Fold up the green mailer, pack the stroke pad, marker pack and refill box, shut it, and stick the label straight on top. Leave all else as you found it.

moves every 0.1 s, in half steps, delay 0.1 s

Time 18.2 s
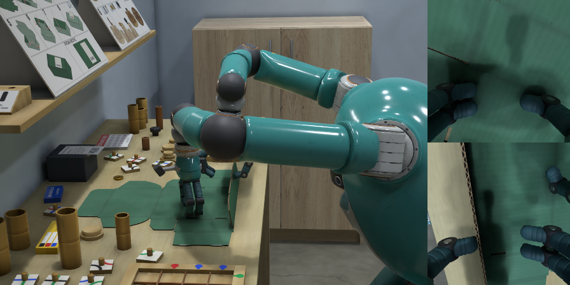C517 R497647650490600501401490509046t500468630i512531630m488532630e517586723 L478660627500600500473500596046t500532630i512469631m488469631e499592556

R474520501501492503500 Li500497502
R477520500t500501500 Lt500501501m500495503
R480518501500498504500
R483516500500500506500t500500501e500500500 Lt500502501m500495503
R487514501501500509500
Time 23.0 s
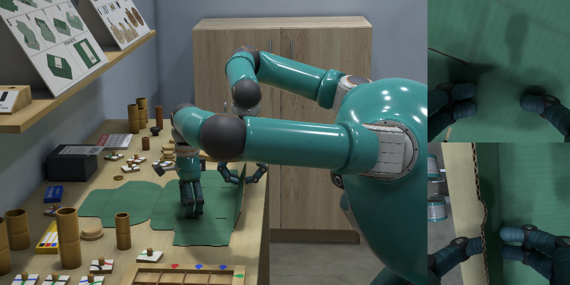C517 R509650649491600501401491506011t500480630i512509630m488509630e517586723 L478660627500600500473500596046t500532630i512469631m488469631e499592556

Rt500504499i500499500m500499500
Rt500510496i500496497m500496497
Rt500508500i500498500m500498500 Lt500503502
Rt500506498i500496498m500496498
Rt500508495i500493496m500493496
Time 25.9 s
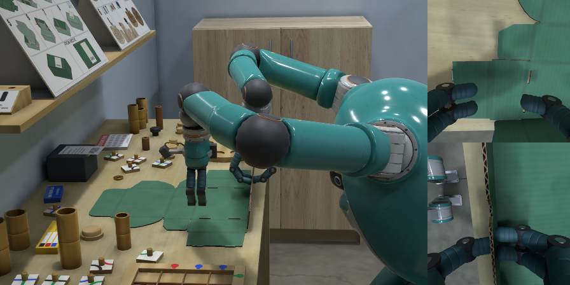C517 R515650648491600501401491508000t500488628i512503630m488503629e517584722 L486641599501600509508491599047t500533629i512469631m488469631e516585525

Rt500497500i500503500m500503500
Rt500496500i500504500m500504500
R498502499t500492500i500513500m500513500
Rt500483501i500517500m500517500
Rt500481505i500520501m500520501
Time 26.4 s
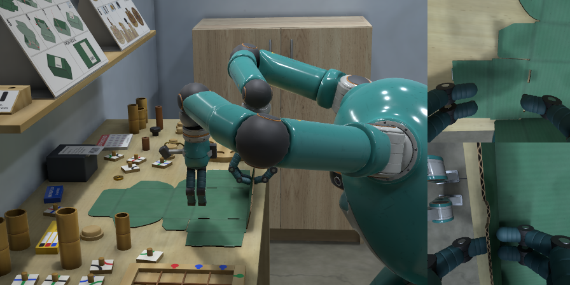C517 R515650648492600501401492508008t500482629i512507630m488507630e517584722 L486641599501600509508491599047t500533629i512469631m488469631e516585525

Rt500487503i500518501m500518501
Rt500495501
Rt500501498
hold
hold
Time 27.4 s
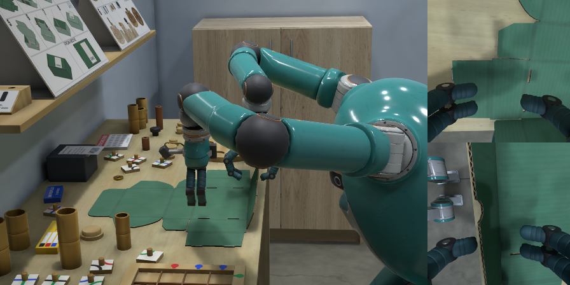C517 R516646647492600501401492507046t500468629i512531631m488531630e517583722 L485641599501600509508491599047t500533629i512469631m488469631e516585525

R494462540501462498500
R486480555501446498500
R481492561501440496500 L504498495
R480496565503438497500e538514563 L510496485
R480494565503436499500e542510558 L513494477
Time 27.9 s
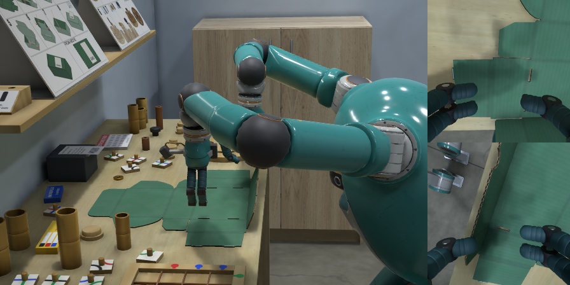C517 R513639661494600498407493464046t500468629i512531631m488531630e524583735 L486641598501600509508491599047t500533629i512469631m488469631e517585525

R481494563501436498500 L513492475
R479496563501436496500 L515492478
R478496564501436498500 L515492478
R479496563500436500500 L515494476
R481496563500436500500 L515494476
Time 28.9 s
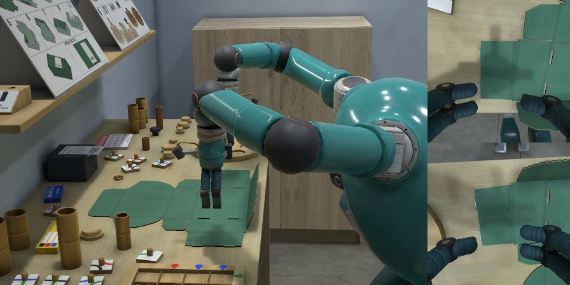C517 R502637693500600491492491401046t500468629i512531631m488531630e546589758 L494637586501600509508491599047t500533629i512469631m488469631e528584514

hold
hold
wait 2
R503500499
hold
hold
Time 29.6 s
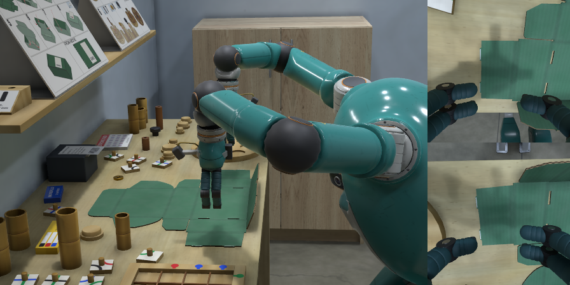C517 R503637693500600492492492401046t500468629i512531631m488531630e546589758 L494637586501600509508491599047t500533629i512469631m488469631e528584514

hold
B496500501
B484500504
B472500508
B469499509
B477499506
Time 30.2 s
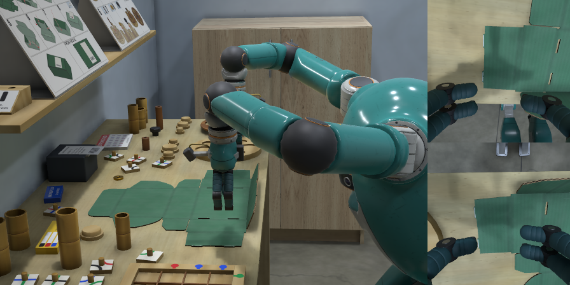C517 R512636690500600492494492401046t500468629i512531631m488531630e554589756 L505637583501600509506491599047t500533629i512469631m488469631e540584512

hold
hold
hold
hold
hold
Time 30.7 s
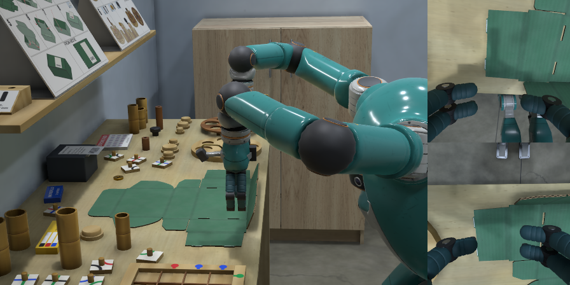C517 R513637689500600492494492401046t500468629i512531631m488531630e555589756 L506638582501600509506491599047t500533629i512469631m488469631e542584512

hold
hold
R472516517 L465518502500502500500
R447534534500502500500 L435534502
R444548535 L435548503500502500500
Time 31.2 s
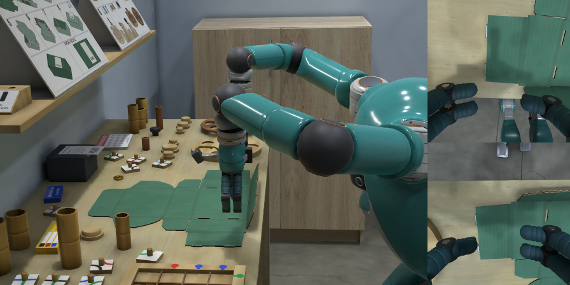C517 R509639692500600492494492401046t500468629i512531631m488531630e555590756 L502640583501600509507491599047t500533629i512469631m488469631e541585512

R462550522500502500500 L454552502
R483550511 L478554501
R494548504 L494548500
R499530502 L500530500
hold
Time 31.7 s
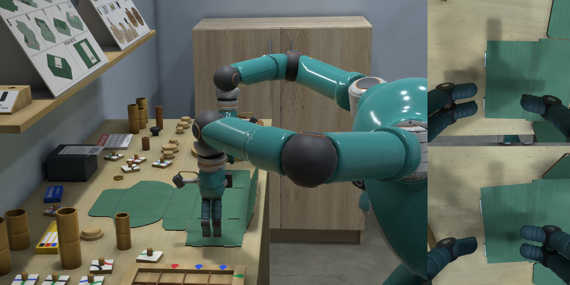C517 R502653696500600491493492401046t500468629i512531631m488531630e554596756 L493653583501600509507491599047t500533629i512469631m488469631e535591516

hold
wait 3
R498500499
hold
hold
hold
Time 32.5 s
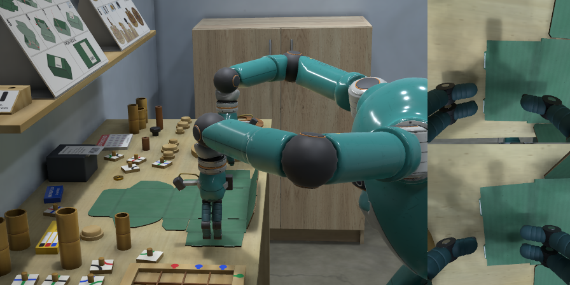C517 R502653696500600492493492401046t500468629i512531631m488531630e554596756 L494654583501600509507491599047t500533629i512469631m488469631e535591515

R499512502 L497514501
R497526501 L497526503
R497530501 L497530501
R499524502 L500524500e496500505
R500520500 L500522500
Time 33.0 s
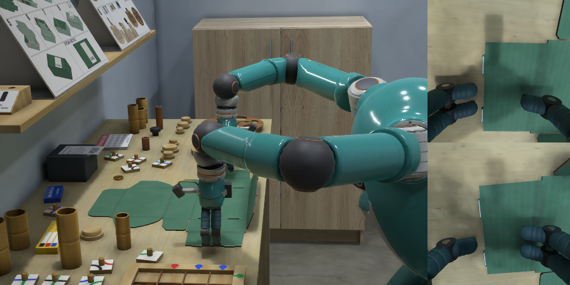C517 R502658697500600492493492401046t500468629i512531631m488531630e553598756 L493659583501600509507491599047t500533629i512469631m488469631e534593516

R500518500 L500518500
R500512500
hold
hold
R500504494t500499501 L499508508
R500504487 L499506515
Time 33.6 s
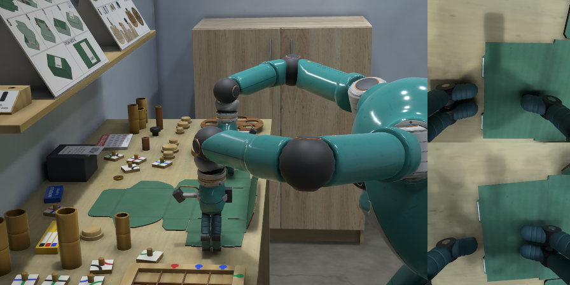C517 R502660697500600492493492401046t500468629i512531630m488531630e553599756 L493661583500600509507491599046t500533629i512469630m488469630e534593516

R498504482t500499502e490496492 L501506520i500499502m500499502
R497502480t500500502 L501506520
R499498487 L501500513
R499494491 L501496509
R500490494t500505500 L502492507
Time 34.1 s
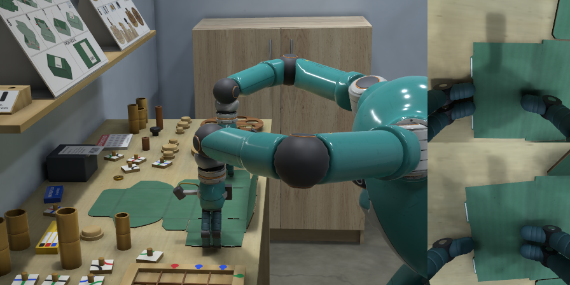C517 R501659693500600492492492401050t500464630i512531631m488531630e551598754 L493660586500600508507492599049t500533629i512466631m488466631e532592518

R500486494 L502488507i500503500m500504500
R500482494t500507498 L500484506i500504499
R498482493t500508498 L499480508500502500500i500505499m500506499
R497480490t500509497 L500480511i500506498
R499480487 L501480513i500507498m500507498
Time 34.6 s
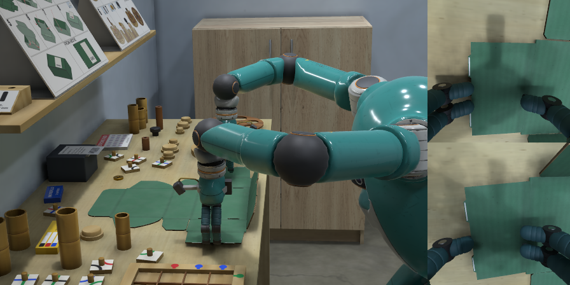C517 R501656693500600492492492401051t500463632i512531631m488531630e551597754 L493656587501600508508492599051t500533629i512465632m488464632e532591519

R500478483t500510496 L502478518i500508497m500508497
R499476480 L502476522i500509497m500509497
R499476474t500511496 L503476527i500510497m500510497
R497476469t500512496 L503476531i500511497m500511497
R497480463t500513496 L503478537i500511496m500512497
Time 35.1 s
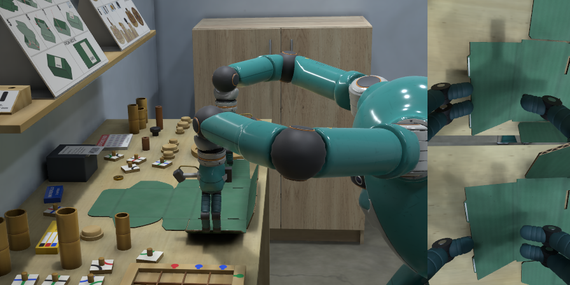C517 R501650690500600493492493401051t500463631i512531631m488531630e549595752 L493651589500600507507493599051t500533629i512464632m488464631e531589520

R496484460t500513497 L504484542i500512497m500512497
R496490458t500511499 L503490544m500511498
R498494461 L504496542m500508500
R497498463t500502503 L502500539i500503501m500504502
R497500467t500499503e484492481 L502502535i500500502m500500503
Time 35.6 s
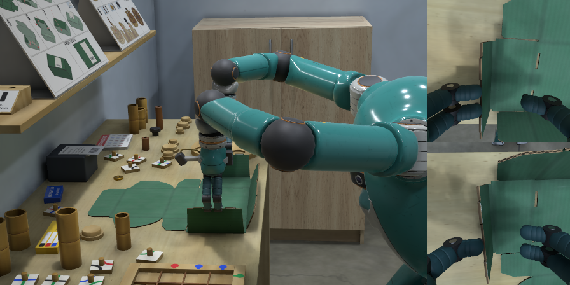C517 R501644681500600492493492401038t500476626i512531631m488531630e543594747 L494645598500600508508492599040t500533629i512476627m488476627e526587527

R499500478t500496503e490494488 L502502522i500497503m500497503
R499500491t500494503 L501502509i500495503m500495503
Rt500493503 Li500494503m500494503
Rt500493503 Li500493503m500493503
Rt500494503 Li500493502m500493503
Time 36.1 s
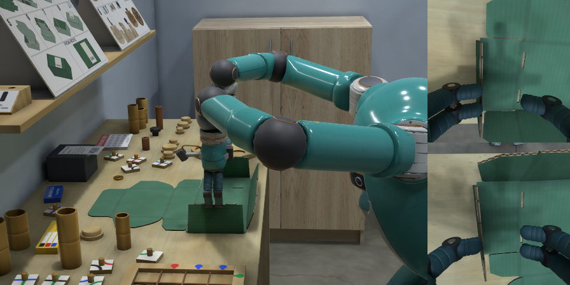C517 R500644676500600492493492401042t500472628i512531631m488531630e540593744 L494644603500600508508492599042t500533629i512474629m488474629e524588530

Rt500494503 Li500493502m500493503
Li500494502
Li500495502m500495502
hold
Li500496502m500496502
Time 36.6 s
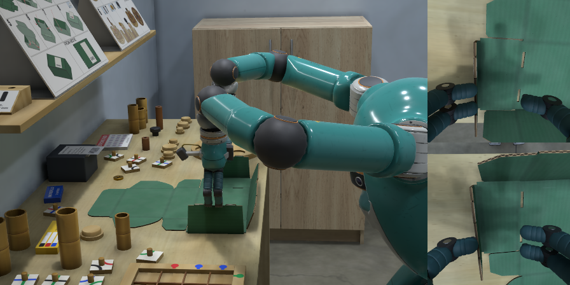C517 R500643676500600492493492401046t500468629i512531631m488531630e540593744 L494644603500600508508492599047t500533629i512469630m488469630e524588530

Lm500496503
R489492496 L491494501503500499500
R474468488497502501500 L475470505m500497503e498484510
R447464476 L445468511i500501500m500500501
R421480466t500501499 L417484516i500503499m500503498
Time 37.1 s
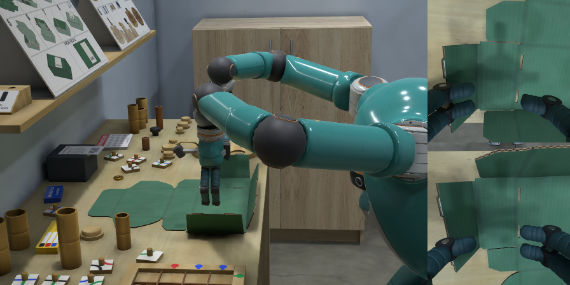C517 R497640675499600491492491401048t500466631i512531631m488531630e539593742 L492641604501600509508491599050t500533629i512465632m488465633e524586531

R401502463t500502498 L400504516
R394512465e450506422 L396514517m500503498
R398522477e458506425 L399524514502498501500
R399532490 L402534511
R402542500 L405544508500500500500
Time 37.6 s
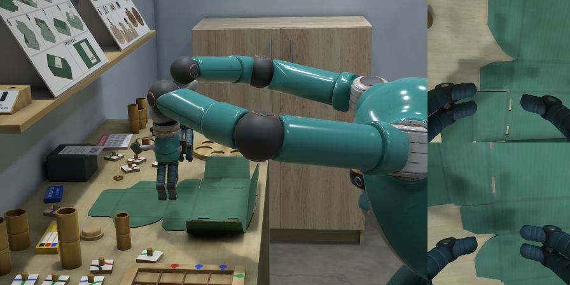C517 R470641667500600491492491401046t500468630i512531631m488531630e524595719 L463643608501600510507490599047t500533629i512468631m488468631e514591551

R407546504502500501500 L412546508
R421546500508500501500 L430546506
R442540489519500501500 L454544502
R461530484523498502500 L472538500
R481516489516498502500 L485522499
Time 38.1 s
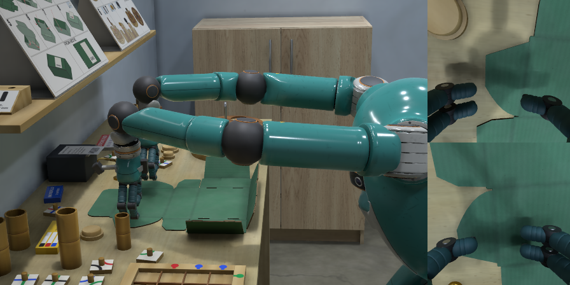C517 R449653665501600499492499400046t500468630i512531631m488531630e518600692 L445655610502600509507491599047t500533629i512468631m488469631e509600568

L496506500
hold
hold
R497516501500502500500 L497512503
R497530503 L495524507
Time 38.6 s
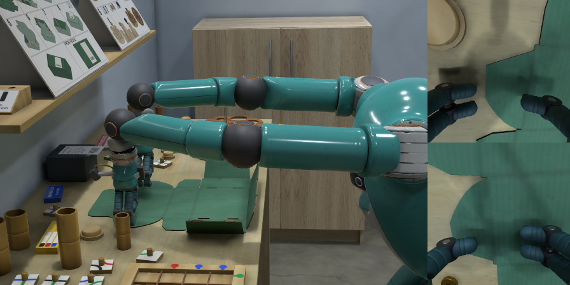C517 R448654665500600504493504400046t500468630i512531631m488531630e518600689 L444656610501600509507491599047t500533629i512468631m488469631e509600569

R497532501 L498528506498502499500
R500526500 L499522502
R500516500 L500514500
R500510500500500500500
Ri500501501m500501501 Lm500499501
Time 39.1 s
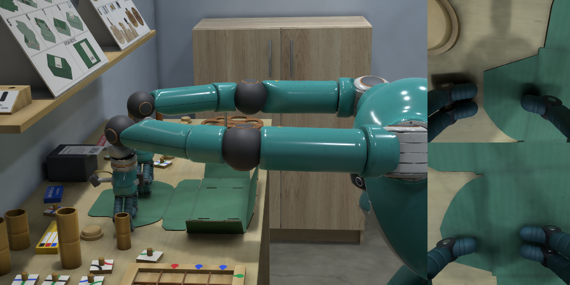C517 R448660665500600504492504400046t500468630i512530630m488530630e518604689 L443660610500600508508492599046t500533629i512469630m488470630e509602571

hold
Ri500502502m500502502 L500510504m500498502
R499514502 L500508511
R499518502 L502506518i500499502
Ri500503502m500503502 L501506522i500499502m500499502
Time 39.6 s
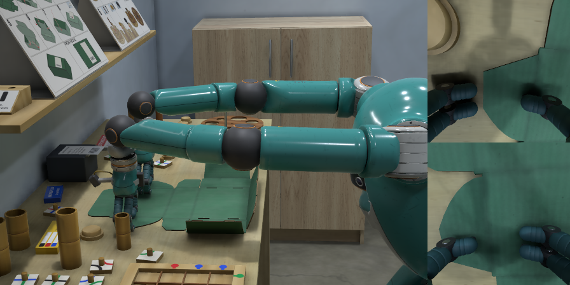C517 R448660665500600503492503400045t500468629i512530629m488530629e518604689 L443660611500600508508492599047t500533629i512469630m488468630e509602572

R501518503i500503503m500503503 L499506519i500499502m500499502
Ri500504503m500504503 L500504513
L500500511503500499500
Ri500505504 L501494509509500499500i500502501m500502501
Rm500505504 L499488508513500499500i500504500m500503500
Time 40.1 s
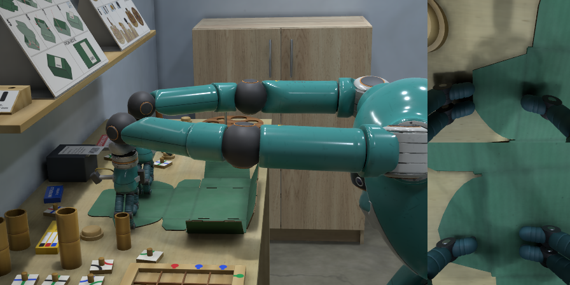C517 R448660665499600503492503400045t500468629i512530629m488530629e518604690 L443660614500600508508492599050t500533629i512466632m488465632e509602574

L500484506516500497500m500505499
Ri500506504m500505504 L499480508518500498500i500506498
Ri500506504m500505504 L500480511515502499500i500507498m500506498
Ri500506505m500506504 L501480515511502500500m500507497
L501480520i500508497m500508497
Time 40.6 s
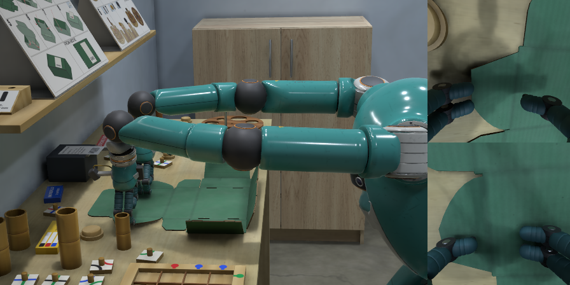C517 R448660665499600503492503400045t500468629i512530630m488530630e518604690 L444656614501598520507480598051t500533629i512465632m488465633e509601569

L501482522m500508497
L501484526i500509497m500509497
R500520500i500507504 L502484529
Rm500507504 L503486533504502500500i500508498m500508498
L504488536i500508498m500508498
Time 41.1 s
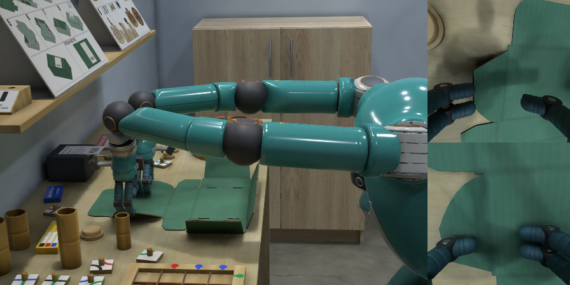C517 R448660665499600503491503400045t500468629i512530630m488530630e518604690 L444649617501598522507478597048t500533629i512468630m488468630e509598571

Ri500508504 L502494539i500507499m500507499
Rm500508504 L502498541503500497500
L502502539i500502502m500502502
Ri500508504 L502506535504498500500i500499503m500499503
L498510527511490498500i500496504m500496504
